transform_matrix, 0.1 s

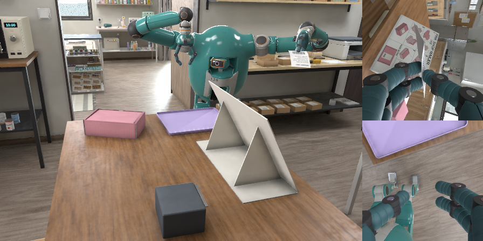R 357 -239 257, 0 1 -100, 0 -100 -1, 34, tips 0 -26 145, 12 25 147, -12 25 147. L 622 242 361, 82 -46 -34, 31 -14 94, 0, tips 0 8 145, 12 -7 146, -12 -5 146. Base. Camera 1878 -301 545, -93 3 -38, 2 100 2
right matrix: 1.000 0.004 0.002 0.357 0.004 -1.000 0.006 -0.239 0.002 -0.006 -1.000 0.257; gripper: 0.034; thumb: 0.000 -0.026 0.145; index: 0.012 0.025 0.147; middle: -0.012 0.025 0.147
left matrix: 0.479 0.307 0.822 0.622 0.878 -0.145 -0.457 0.242 -0.021 0.941 -0.339 0.361; gripper: 0.000; thumb: 0.000 0.008 0.145; index: 0.012 -0.007 0.146; middle: -0.012 -0.005 0.146
base: 0.000 0.000 0.000

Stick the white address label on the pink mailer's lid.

right matrix: 1.000 0.003 0.003 0.358 0.003 -1.000 0.005 -0.239 0.003 -0.005 -1.000 0.257; thumb: 0.000 -0.026 0.146; index: 0.012 0.024 0.146
left matrix: 0.478 0.308 0.822 0.623 0.878 -0.145 -0.456 0.242 -0.021 0.940 -0.340 0.360; thumb: 0.000 0.001 0.142; index: 0.012 -0.003 0.144; middle: -0.012 0.001 0.144
base: -0.011 -0.023 0.030
